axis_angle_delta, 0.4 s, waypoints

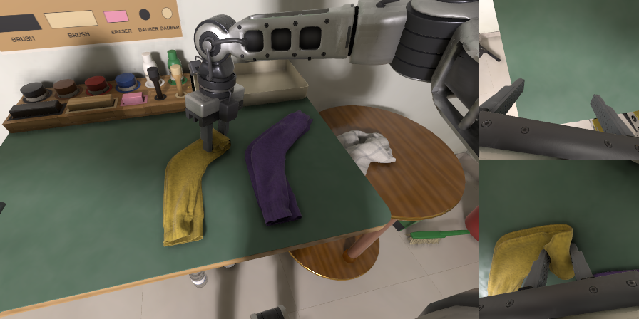R 487 -63 798, -7 12 -99, 53 -83 -14, 33. L 369 304 889, 23 -10 -97, -40 -91 0, 110. Base. Head -15 48. Camera 116 -20 1150, 65 -17 -74, -26 -97 0

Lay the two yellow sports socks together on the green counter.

right position: 0.2 -0.3 0.0; rotation: 0.09 1.00 0.01 0.1
base: 0.0 0.0 0.0
head: -0.1 0.0
